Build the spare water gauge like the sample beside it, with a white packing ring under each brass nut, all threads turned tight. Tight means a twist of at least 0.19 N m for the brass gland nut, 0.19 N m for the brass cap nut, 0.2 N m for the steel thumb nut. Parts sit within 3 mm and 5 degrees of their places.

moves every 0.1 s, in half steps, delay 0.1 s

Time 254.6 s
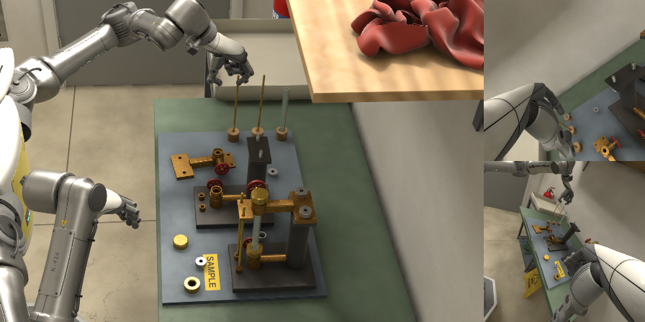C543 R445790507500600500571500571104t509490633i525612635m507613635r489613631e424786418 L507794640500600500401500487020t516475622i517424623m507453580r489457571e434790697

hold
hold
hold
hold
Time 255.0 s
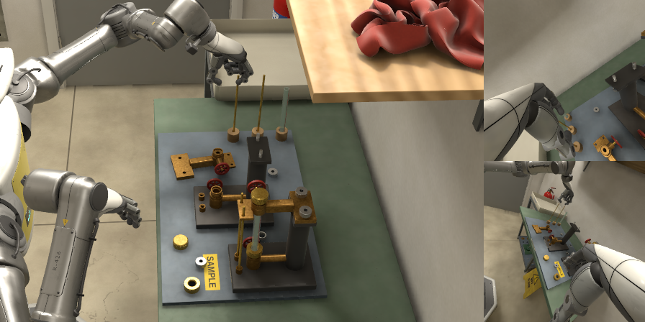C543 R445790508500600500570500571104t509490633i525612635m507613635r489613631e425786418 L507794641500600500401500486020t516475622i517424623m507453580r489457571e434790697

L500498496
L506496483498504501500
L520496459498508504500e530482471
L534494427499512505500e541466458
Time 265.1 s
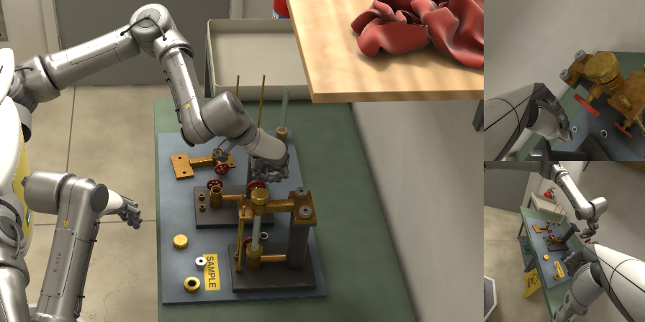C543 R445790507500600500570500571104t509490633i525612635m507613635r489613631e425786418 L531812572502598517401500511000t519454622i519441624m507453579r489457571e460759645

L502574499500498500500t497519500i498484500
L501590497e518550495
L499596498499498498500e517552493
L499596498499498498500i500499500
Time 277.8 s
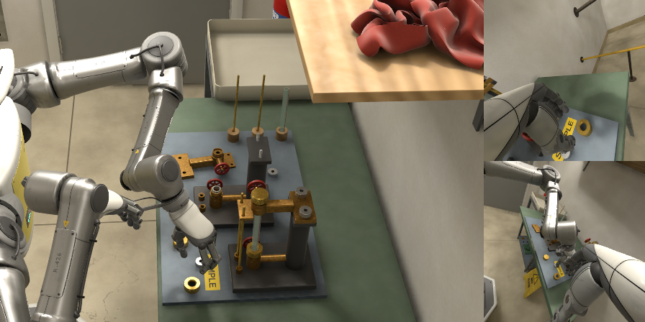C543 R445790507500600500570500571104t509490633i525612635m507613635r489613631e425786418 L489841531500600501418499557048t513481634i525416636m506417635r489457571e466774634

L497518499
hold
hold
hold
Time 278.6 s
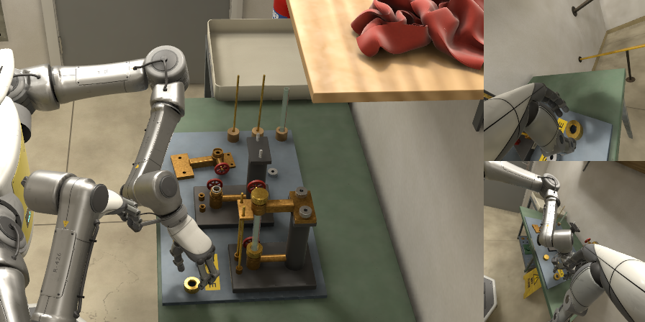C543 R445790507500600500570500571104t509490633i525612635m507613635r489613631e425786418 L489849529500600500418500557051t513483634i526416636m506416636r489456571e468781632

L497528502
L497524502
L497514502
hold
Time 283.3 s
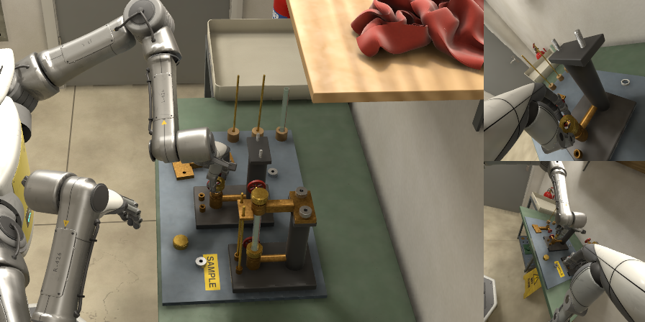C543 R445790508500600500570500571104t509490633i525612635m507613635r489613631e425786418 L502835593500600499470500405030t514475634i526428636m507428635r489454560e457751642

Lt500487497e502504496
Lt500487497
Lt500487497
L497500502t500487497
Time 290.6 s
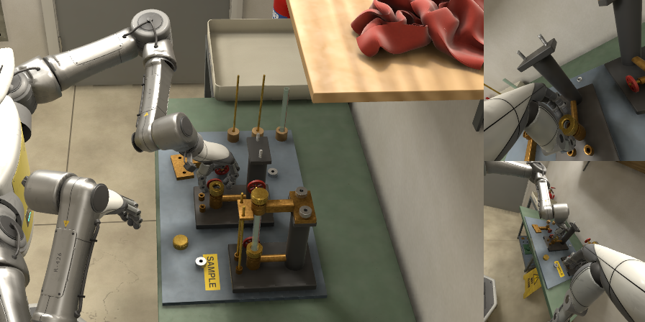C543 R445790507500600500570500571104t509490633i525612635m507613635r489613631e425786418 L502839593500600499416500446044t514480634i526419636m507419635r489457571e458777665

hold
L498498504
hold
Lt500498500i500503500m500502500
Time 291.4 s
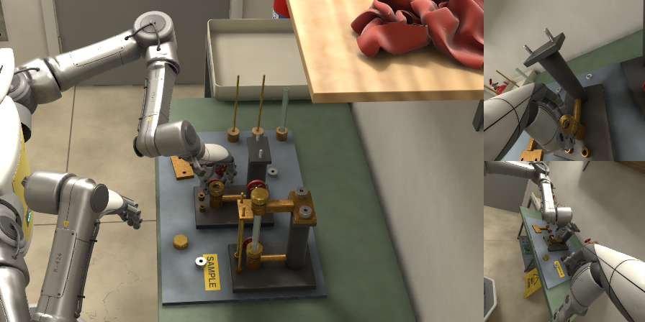C543 R445790507500600500570500571104t509490633i525612635m507613635r489613631e425786418 L502839593500600500421500439036t514476634i526424636m507423635r489457571e458776663

Lt500501500i500502499m500504500
Li500501499m500504500
Lt500498500i500503499m501500500
Lt501492499i499506499m500502499r500500499
Lt501487498i499508499m500504499r500500497
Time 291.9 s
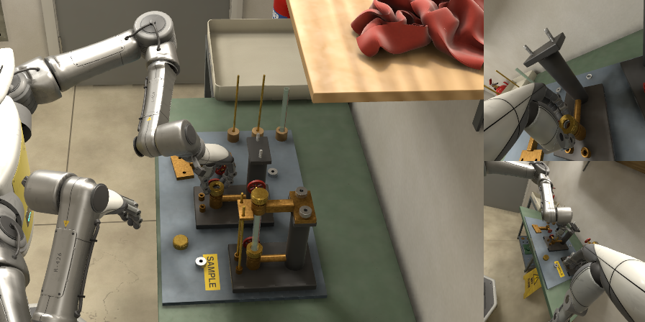C543 R445790508500600500570500571104t509490633i525612635m507613635r489613631e425786418 L502839593500600500421500439033t514476634i526427635m507426635r489457571e458775663

L498498501500508500500t501486497i499509498m499506498
L498498501500532500500t501487497r500500497
L498498501500560500500t501488497i499509498m500505498r500500497
L497498502500582500500t500491498i499507498m500503499r500500497e461504569
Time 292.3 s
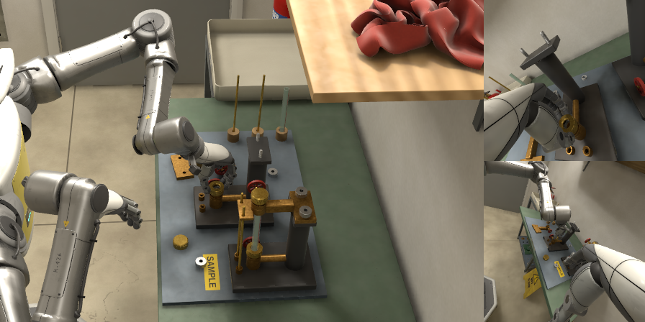C543 R445790507500600500570500571104t509490633i525612635m507613635r489613631e425786418 L502839593500600500412500453030t515474634i526427636m506427635r489457568e457776666

L497498502497594499500t500491498r500500497
L497498502497600499500t500489498i499508498m500504499r500499497
L497498502497600499500t500488497i499509498m500505498r500499497e450508566
L497498502498600501500t500487497i499510498r500499497
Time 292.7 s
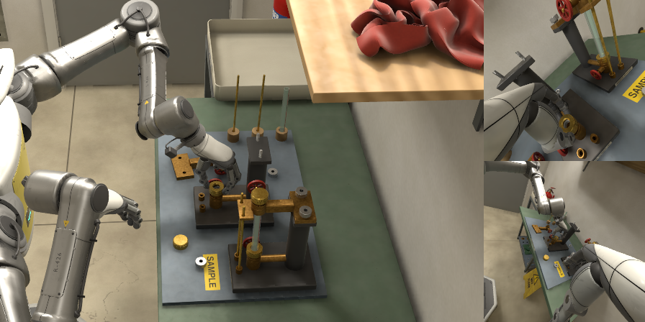C543 R445790508500600500570500571104t509490633i525612635m507613635r489613631e425786418 L502839593500600501405500531031t515474634i526427636m506427635r489456563e445777684

L497498502498598501500t500488497
L497498502497592499500t500488498r500499498
L497498502498584501500t500488498
L498498501498582501500t500488498r500498499e515508487
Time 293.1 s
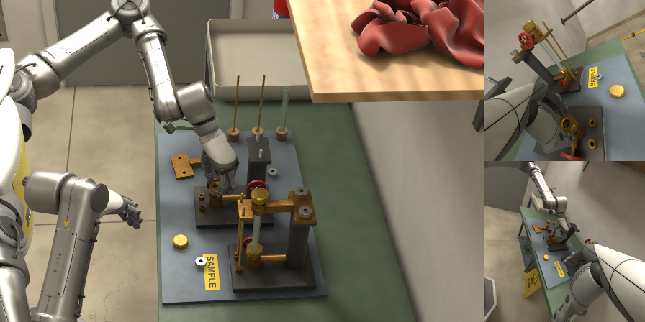C543 R445790508500600500571500571104t509490633i525612635m507613635r489613631e425786418 L502839593501600501441500581030t515473634i526427636m506427635r489455561e441775688

L498498501498582501500t500488497e528542481
L497498502498580501500t500488497
L497498502499574503500t500488497
L496498500499556503500t500488497
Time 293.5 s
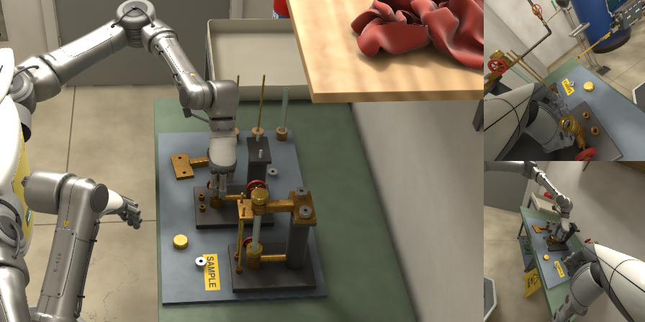C543 R445790508500600500570500571104t509490633i525612635m507613635r489613631e425786418 L502839593501600500497500600030t515473634i526427636m506427635r489453560e445780685

L494498501501528502500t500488497i498511497
Lt500488497m500505499
Lt500488497
Lt500488497
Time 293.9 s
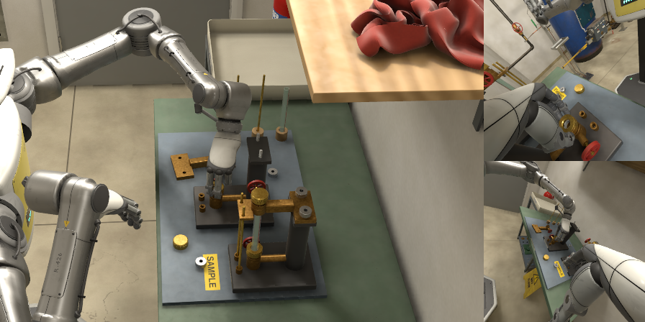C543 R445790507500600500570500571104t509490633i525612635m507613635r489613631e425786418 L502839593501600500516500599030t515474634i526427636m506427635r489453560e449784681

L497498502t500493499i499505499m500502499
Lt500499500i500501500m500500499
Lt500501500i500499500m500499500
Lm500499500
L497498502t500501500i500499500m500499500
Lt500501500i500499500m500499500
Lt499504500i500495500m500495500
Lt499505499i500493499m500494500r500502505
Lt500503500i500495499r500503507
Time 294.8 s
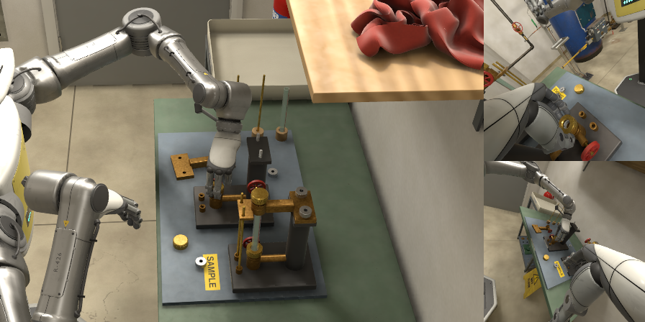C543 R445790508500600500570500571104t509490633i525612635m507613635r489613631e425786418 L502839593500600500516500599037t514477634i526424636m506424635r489453560e449784681

Lr500503507
Lr500501506
hold
L498498501500488500500r500500503
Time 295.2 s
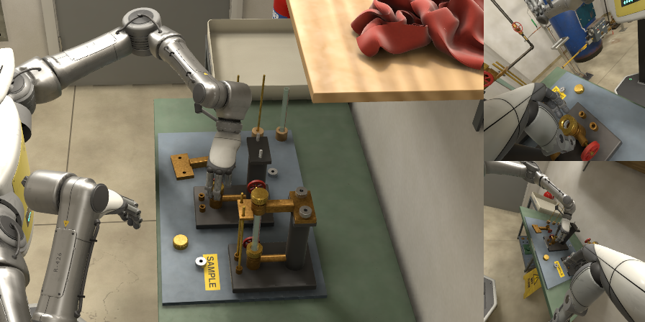C543 R445790508500600500570500571104t509490633i525612635m507613635r489613631e425786418 L502839593500600500515500599045t514480634i526419635m506419635r489457568e449784681

L498498501500462500500
L498500504500436500500
L497500506499420498500i500501500e464454530
L496498505499414498500
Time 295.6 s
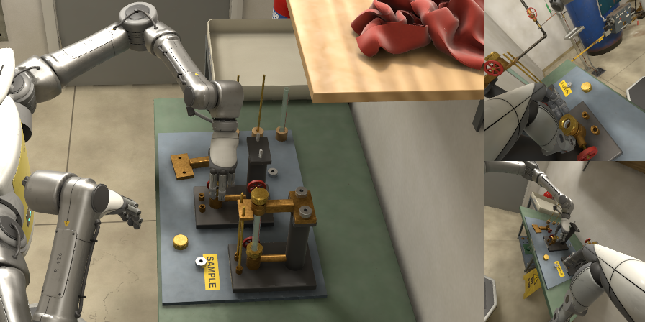C543 R445790508500600500570500571104t509490633i525612635m507613635r489613631e425786418 L502839593500600501489499599044t514480634i526419635m506419635r489457571e445781684

L496498500499414498500e481482515
L496498498499414498500e495518512
L497500499499410498500
L498500501499404498500
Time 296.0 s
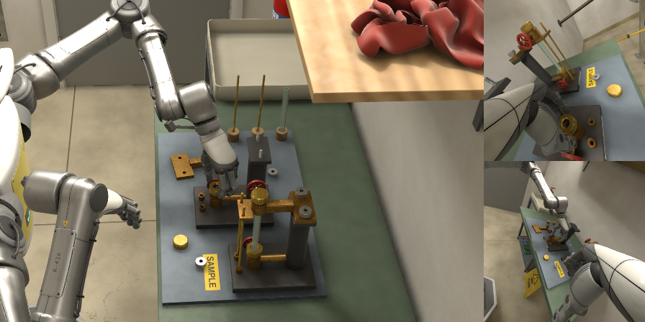C543 R445790507500600500570500571104t509490633i525612635m507613635r489613631e425786418 L501839593499600501431499573044t514480634i526420635m506419635r489457571e441776688

L497498499499398498500
L497498499501396497500
L500498500501398497500e554494425
L500498500502398499500
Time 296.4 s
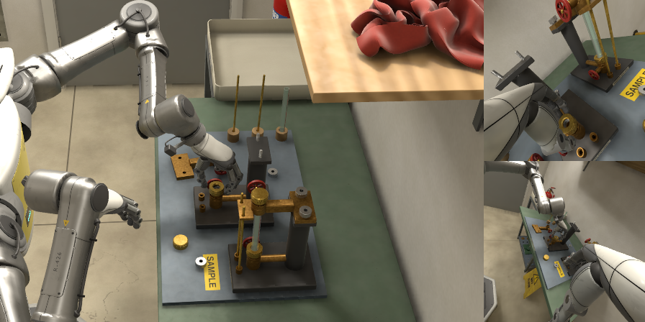C543 R445790508500600500570500571104t509490633i525612635m507613635r489613631e425786418 L501839593499600499400499506044t514480634i526420635m506419635r489457571e448780681

L498498501503398501500e552480406
L496498500503398501500e540440396
L497496502504408500500e524412397
L497494502504422500500e510416409
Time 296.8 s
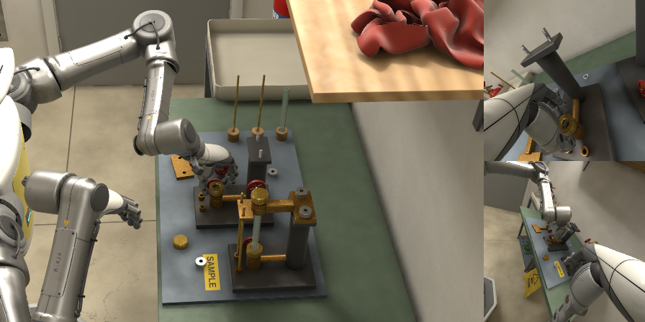C543 R445790508500600500570500571104t509490633i525612635m507613635r489613631e425786418 L502840593500600498429499429044t514480634i526420635m506419635r489457571e459768657

L497494502503450501500
L498496504502480499500
hold
hold
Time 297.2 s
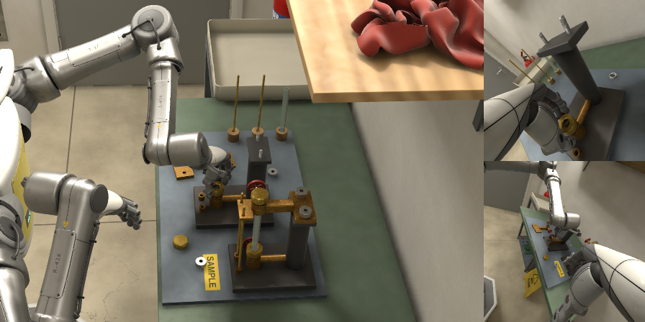C543 R445790507500600500570500571104t509490633i525612635m507613635r489613631e425786418 L502839593501600500454500411044t514480634i526420635m506419635r489457571e460763650

Lt500499500
Lt501496500i500503500m501503500
Lt501495500i500504500m501504500
Lt501495500i500504500m500504500
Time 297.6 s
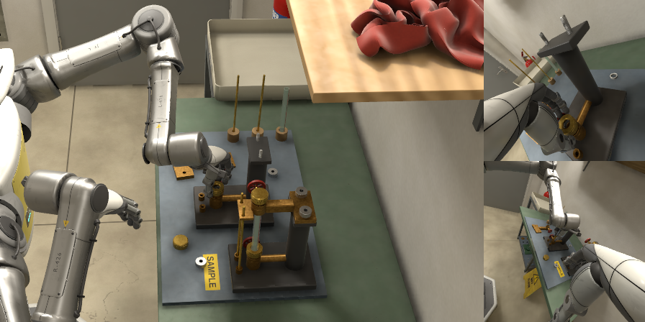C543 R445790507500600500570500571104t509490633i525612635m507613635r489613631e425786418 L502839593501600500453500411042t514479634i526420635m507420635r489457571e460763650

Lt501496500i500504500m500504500
Lt500501500i500504500m500504500
Li500504501m500504501
Lt500499500i499500500m500499500
Lt501493499i499501499m500501499r500500499
Lt501488498i499504499m500503498r500500497
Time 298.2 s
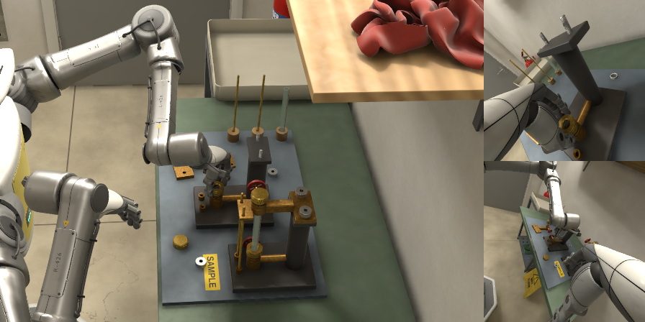C543 R445790508500600500570500571104t509490633i525612635m507613635r489613631e425786418 L502839593501600500453500412034t514476634i526426636m507425635r489457571e460763650

Lt501486497i499506498m500505498
L499498503500520500500t501488497m500505498r500500497
L499498503500548500500t501487497i499507498m500506498r500500497
L498498504500572500500t500488498r500500497e479500556
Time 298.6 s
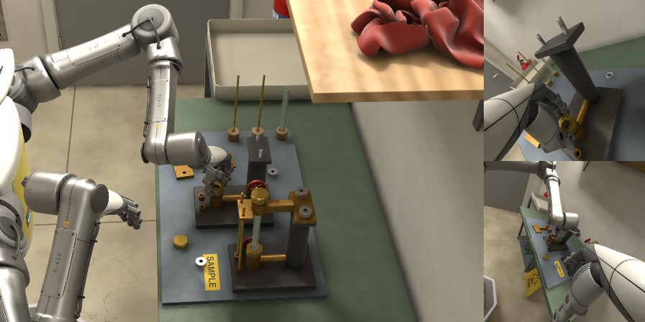C543 R445790507500600500570500571104t509490633i525612635m507613635r489613631e425786418 L502839593500600500444500417032t515474634i525426635m507426634r489457568e459763651

L498498504500590500500t500487497i500506499r500500497
L498498501498600501500t500487497m499505499r500499497
L498498501497604499500t500487497r500499497e454518593
L498498504497604499500t500488497r500499497
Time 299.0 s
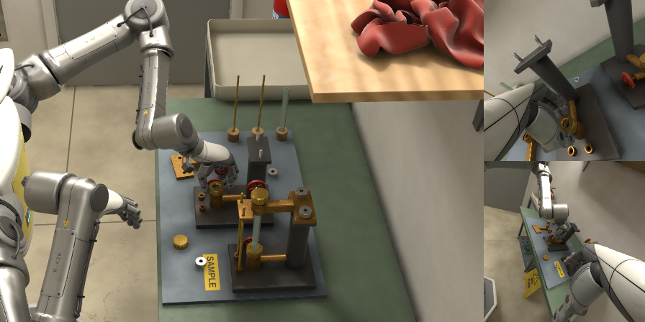C543 R445790508500600500570500571104t509490633i525612635m507613635r489613631e425786418 L502839593499600500404499471031t515473634i526426635m506426635r489456564e453764666

L498498504499604498500t500487497r500499498
L498498501497604499500t500488498r500499498e454506561
L497498502498602501500t500488498r500498499
L498498504498592501500t500488498e476466511
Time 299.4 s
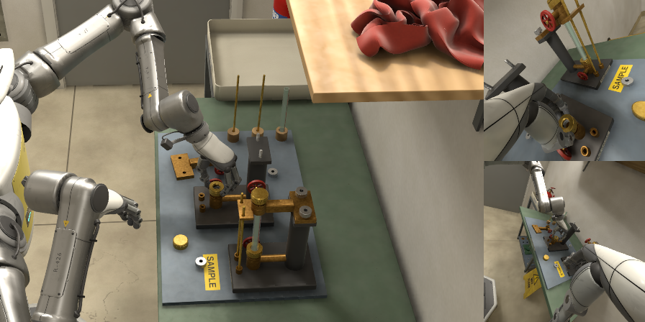C543 R445790508500600500570500571104t509490633i525612635m507613635r489613631e425786418 L501839593499600501412499547031t515473634i526426635m506426635r489455561e443766682

L499498503497578499500t499489497m501507498e489454488
L501498502497570499500t499489497e501476486
L501498502498570501500t499489497e517540502
L500498500498576501500t499488497m500506498e529590511
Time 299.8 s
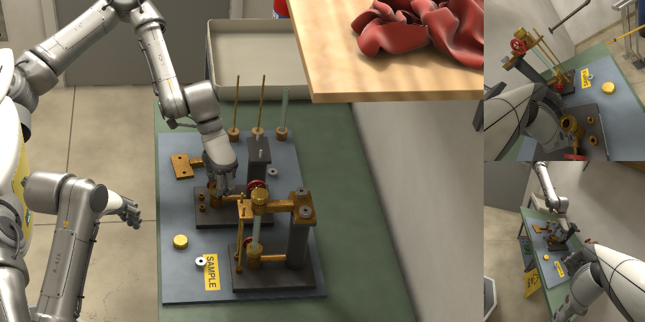C543 R445790507500600500570500571104t509490633i525612635m507613635r489613631e425786418 L502839593501600501453499588031t515473634i526426635m507426635r489453560e440759682

L498498501498578501500t499488497
L497498502498574501500t499488498
L497496499499564503500t499489498
L497496499499538503500t499489497
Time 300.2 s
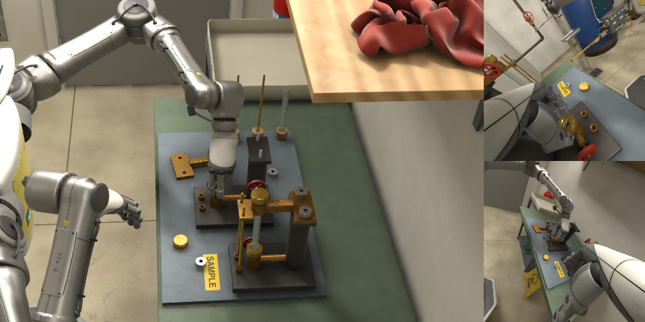C543 R445790508500600500570500571104t509490633i525612635m507613635r489613631e425786418 L502839593501600500506500600031t515473634i526426635m507425635r489453560e446775682

Lt499488497
Lt499488497
Lt499488498
Lt499488498
Lt498488497
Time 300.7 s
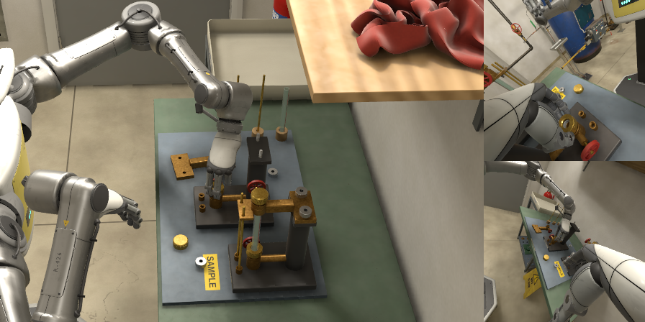C543 R445790508500600500570500571104t509490633i525612635m507613635r489613631e425786418 L502839593500600500517500599031t515473634i526426635m507426635r489453560e449779680

Lt498487497
Lt498487497
Lt498488497
Lt498488497
Lt498488497
Lt498488497i499505499
Lt499494499i499502500m500503500
L497496499t500501500i500499500m500499500
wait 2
Lt500500499i500499500m500499500
